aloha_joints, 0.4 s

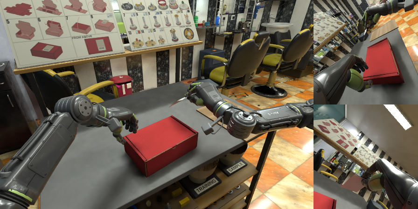R joints 88 48 -85 126 -9 -77 88, 569 -144 1056, 90 0 -45, 45 1 90, 0, tips 14 40 124, 23 49 125, 7 52 125, -10 43 56, -22 42 51. L joints 99 45 -82 86 114 -58 -23, 553 117 988, 10 -19 -98, -45 87 -22, 36, tips 15 -21 125, 21 -72 125, 4 -72 125, -13 -73 122, -27 -75 109. Torso joints 282. Base. Camera 88 255 1366, 77 -41 -49, -49 -87 -3
[1.733, 0.780, -1.436, 1.500, 1.983, -1.015, -0.399, 0.38, 0.015, -0.021, 0.125, 0.021, -0.072, 0.125, 0.004, -0.072, 0.125, -0.013, -0.073, 0.122, -0.027, -0.075, 0.109, 1.535, 0.842, -1.488, 2.203, -0.163, -1.346, 1.543, 0.00, 0.014, 0.040, 0.124, 0.023, 0.049, 0.125, 0.007, 0.052, 0.125, -0.010, 0.043, 0.056, -0.022, 0.042, 0.051, 0.282, 0.000, 0.000, 0.000]

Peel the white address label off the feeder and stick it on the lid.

[1.725, 0.761, -1.420, 1.451, 2.010, -1.046, -0.456, 0.38, 0.015, -0.021, 0.125, 0.021, -0.073, 0.125, 0.003, -0.072, 0.125, -0.013, -0.073, 0.122, -0.027, -0.076, 0.109, 1.530, 0.592, -1.499, 2.160, -0.178, -1.474, 1.520, 0.00, 0.016, 0.052, 0.120, 0.022, 0.042, 0.122, 0.006, 0.046, 0.123, -0.010, 0.043, 0.056, -0.021, 0.042, 0.051, 0.279, 0.000, 0.000, 0.000]
